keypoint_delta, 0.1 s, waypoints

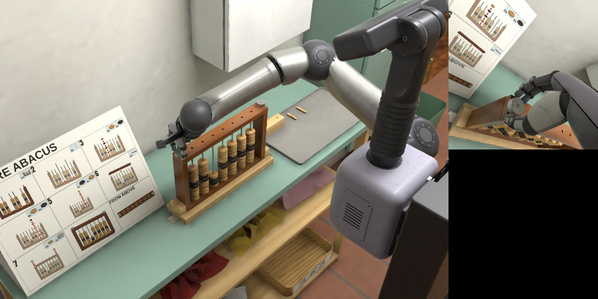R -111 862 965, 0 100 0, -40 0 92, 28, tips 12 19 104, 20 60 105, 5 60 105, -8 33 54. Base. Camera 1086, 0 66 75, 100 0 0

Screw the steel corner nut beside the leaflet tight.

R500500500528500521472500479t500500500i500500500m500499500r500500500 B500500500
